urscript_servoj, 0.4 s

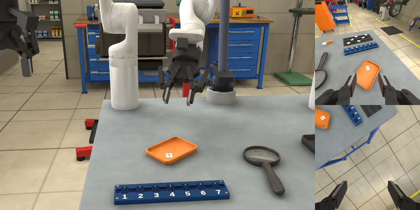R joints -8 20 25 101 -17 57 102, 471 -500 220, 12 4 -99, 88 -47 9, 85. L joints 74 46 -21 109 -90 -64 34, 313 -159 125, 77 -18 -61, -23 -97 1, 50. Camera 1065 -184 385, -93 -3 -35, -4 100 0
servoj([-0.1332, 0.3572, 0.4391, 1.7573, -0.2951, 0.9925, 1.7804]) # right
rq_move(0) # right
servoj([1.2852, 0.7972, -0.3661, 1.9015, -1.5729, -1.1110, 0.5874]) # left
rq_move(107) # left

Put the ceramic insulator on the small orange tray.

servoj([1.2932, 0.7944, -0.3706, 1.8937, -1.5951, -1.1212, 0.6067]) # left
rq_move(0) # left
